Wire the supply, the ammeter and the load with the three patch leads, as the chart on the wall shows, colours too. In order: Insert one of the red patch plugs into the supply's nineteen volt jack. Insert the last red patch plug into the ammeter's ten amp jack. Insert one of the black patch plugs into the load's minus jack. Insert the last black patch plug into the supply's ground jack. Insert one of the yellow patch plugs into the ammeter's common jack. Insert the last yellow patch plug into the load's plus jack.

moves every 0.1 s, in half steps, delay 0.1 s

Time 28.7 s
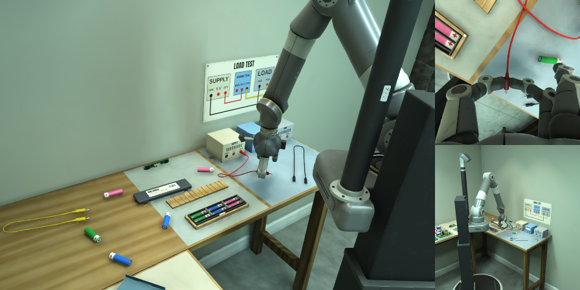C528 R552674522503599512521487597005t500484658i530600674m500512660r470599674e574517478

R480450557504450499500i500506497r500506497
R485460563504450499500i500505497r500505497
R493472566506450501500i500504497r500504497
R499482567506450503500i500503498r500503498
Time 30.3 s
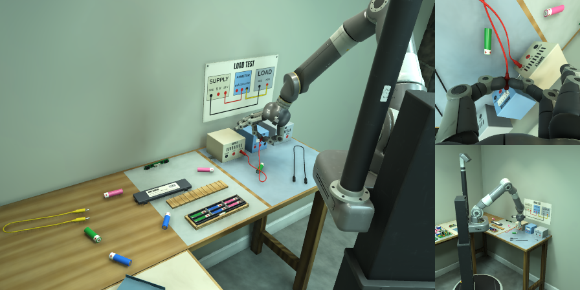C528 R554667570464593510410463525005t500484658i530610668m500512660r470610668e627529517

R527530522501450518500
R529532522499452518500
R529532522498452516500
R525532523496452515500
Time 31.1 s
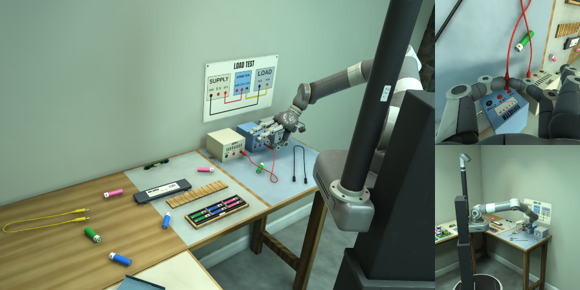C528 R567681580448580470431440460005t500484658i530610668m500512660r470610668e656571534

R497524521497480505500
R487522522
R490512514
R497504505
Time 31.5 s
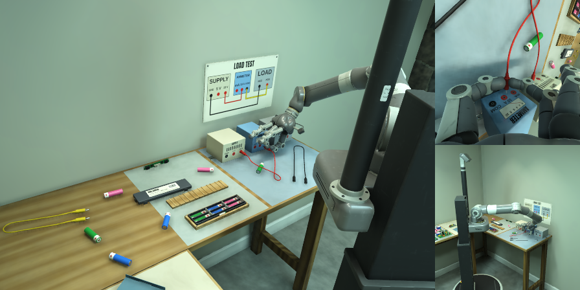C528 R566686585450578462438437453005t500484658i530610668m500512660r470610668e649583539

hold
R500500500
hold
hold
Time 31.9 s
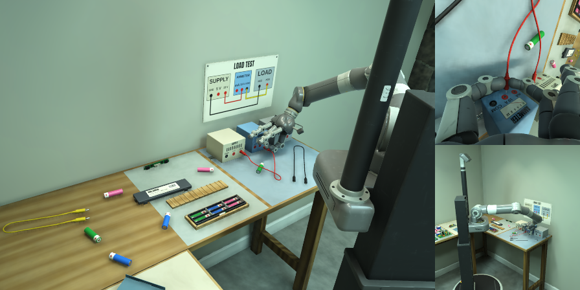C528 R566686585450578463438438453005t500484658i530610668m500512660r470610668e648583539

hold
R497502505
R493504509
R491506509
R491504509
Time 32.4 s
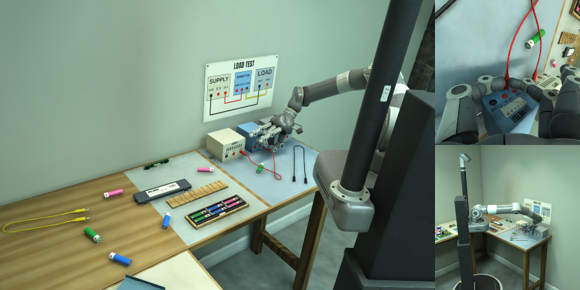C528 R565686586450578463437438453005t500484658i530610668m500512660r470610668e647584539

R493500507
R497500506
R497500506
R497500505
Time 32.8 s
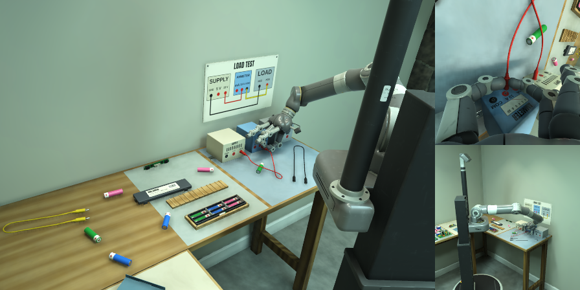C528 R563687587450578463438438453005t500484658i530610668m500512660r470610668e645585540

hold
hold
hold
Rt500508496i500502499m500489494r500502499
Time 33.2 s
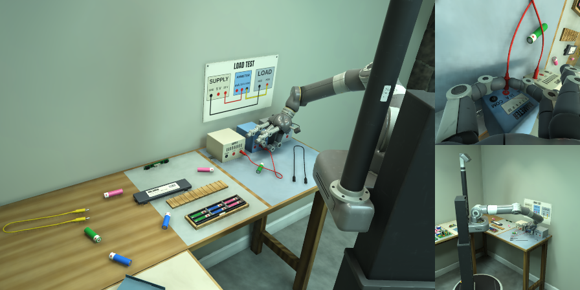C528 R563687588450578463438438453005t500484658i530610668m500512660r470610668e644586540

Rt500515490i500499500m500477484r500500499
Rt500523484i500496502m500466473r500496503
Rt500524482i500493504m500465471r500493504
Rt500525482i500492505m500464471r500492505
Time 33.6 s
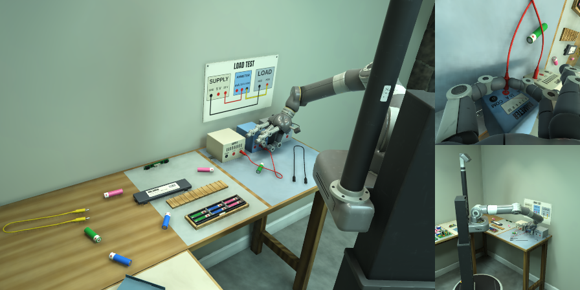C528 R563687588450578463437438453004t500484659i530608669m500511660r470609669e644586540

Rt500526481i500492505r500492505
R498500502i500492504r500492505
R495500505m500464470r500493504
R493500507t500525480i500496502r500496502
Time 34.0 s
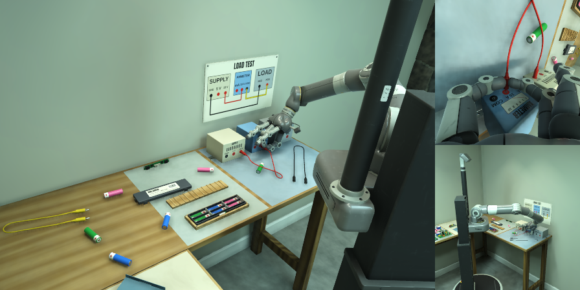C528 R563687588450578463438437453004t500485659i530599675m500511661r470602674e644586540

R491500509
R491500509i500498501r500497501
R491500509502500500500
R490500512502500502500
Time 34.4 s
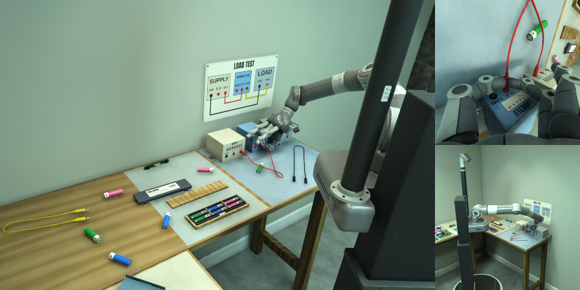C528 R562687589450578463437437453004t500485659i530596676m500511661r470600674e643587541

R490500512i500499500r500495502
R490500512502500502500
R490500512502500502500
R490498512500500502500
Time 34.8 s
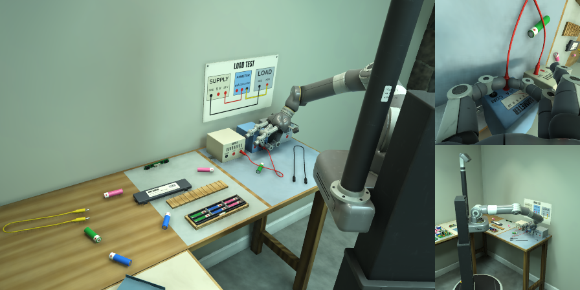C528 R562687590448578466437438453003t500484660i530594676m500511661r470600673e644586540

R490498512500500502500
R490500512
hold
hold
R493498507t500523483i500499501m500467474r500494503
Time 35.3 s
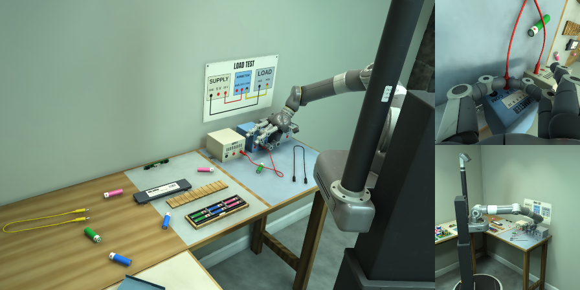C528 R562686591447578466437438453003t500485660i530594676m500511661r470599674e644587540

R496498503t500517489i500498501m500475483
R498498502t500506496i500499500m500491495r500498501
Rt500499500i500501499m500501500r500504498
Rt500498500m500502500
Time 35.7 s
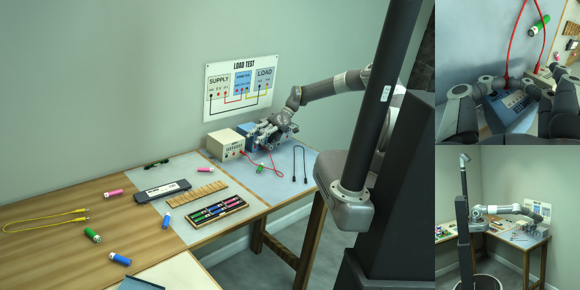C528 R562686591447578467437438453004t500484660i530593677m500511661r470595676e645586540

Rt500496500m500504500
Rt500495500m500505500
Rt500497499i500515493m500505500r500513493
Ri500520489r500516490
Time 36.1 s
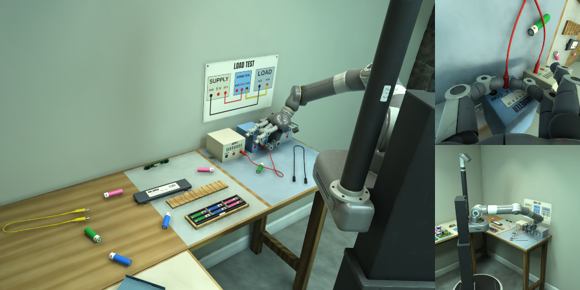C528 R561686591447578467437438453011t500480660i530595676m500515661r470599674e645586540

Rt500501499i500517490r500516490
Rt500501499i500516489m500500499r500515489
Ri500512491
Ri500510492r500507494
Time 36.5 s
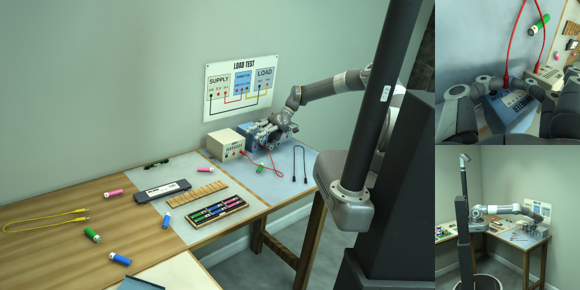C528 R561686591447578467438438453013t500480658i530618663m500517660r470619662e645586540

hold
Ri500504496r500502498
hold
R502498500
R512486498502504498500i500503497
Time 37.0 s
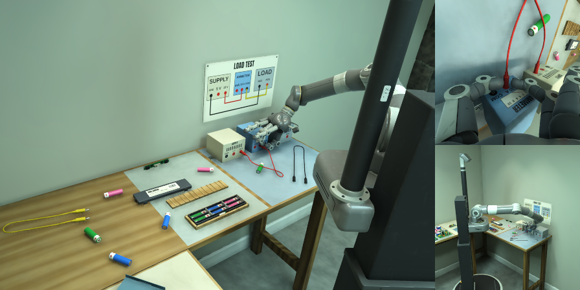C528 R561686591447578467438438453013t500481658i530621660m500516660r470624657e645586540

R522472497503512494500m500501501
R523462489506524487500
R518462481507536481500m500501500
R513464474509544477500i500503497
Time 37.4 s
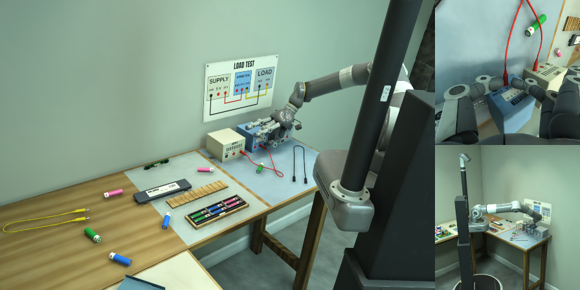C528 R565681590449582474430443458013t500481658i530621661m500517660r470624657e650576537

R512466472508548473500
R510466470506554471500
R508468471502558471500i500503497
R510472468498562472500
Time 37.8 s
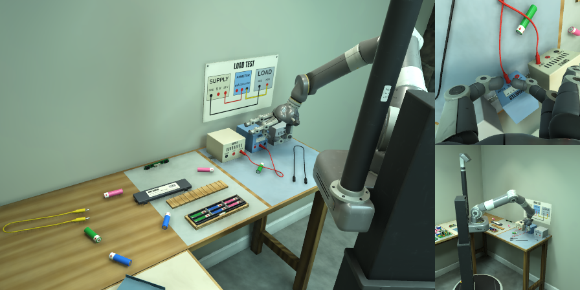C528 R568674585461592497409461486014t500481658i530619662m500517660r470624657e646549528

R511478466495570477500i500503497
R513482466494576483500i500503497
R515490464494578489500i500503497
R515496464495578493500
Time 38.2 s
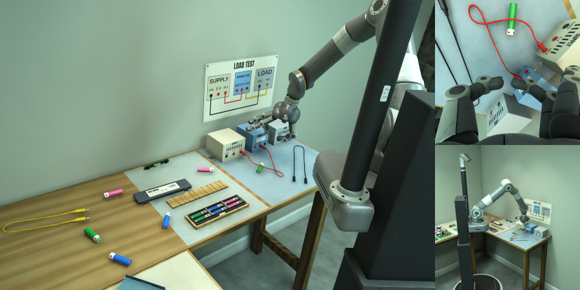C528 R571669578479597509410477537014t500481658i530617663m500517660r470624657e626529517

R515498464497578496500
R515500464497580496500
R515500462495580497500
R513500464496578499500i500506495
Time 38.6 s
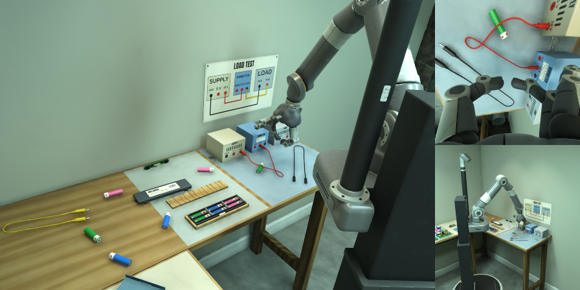C528 R575668570491598516448482583014t500481658i530616665m500517660r470624657e610521507

R513500466496578499500
R515500464496578499500
R515500464496578499500i500505496
R515502464496580501500i500505496
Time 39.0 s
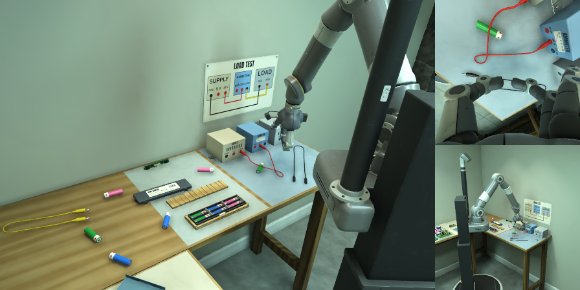C528 R578668561501599515505485599014t500481658i530618663m500517660r470624657e597518499

R515502466496580501500i500505496
R517502465496578501500i500504496
R515506466496578503500
R517512465498578502500
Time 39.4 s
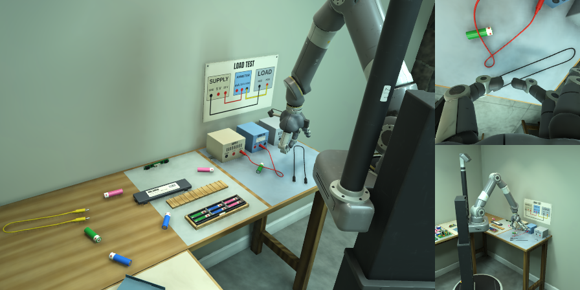C528 R582668553508599510562488577014t500481658i530623659m500517660r470624657e589517493

R517520465498578500500
R515524466498578500500
R515528466500576500500
R516528468500570500500
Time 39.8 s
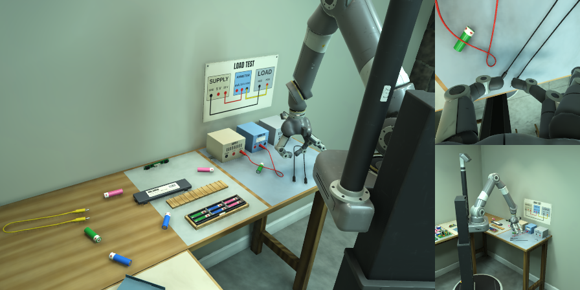C528 R585672546510599504593490534014t500481658i530624657m500517660r470624657e582519492

R513522476500556500500
R510516484500538498500
R505508491500518500500
R501502496500504500500
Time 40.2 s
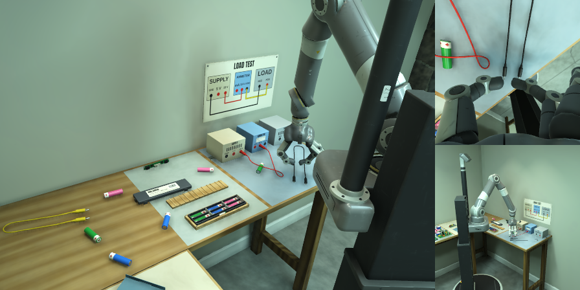C528 R588677540511599499598489486014t500481658i530624657m500517660r470624657e577523492

R500500500
hold
hold
hold
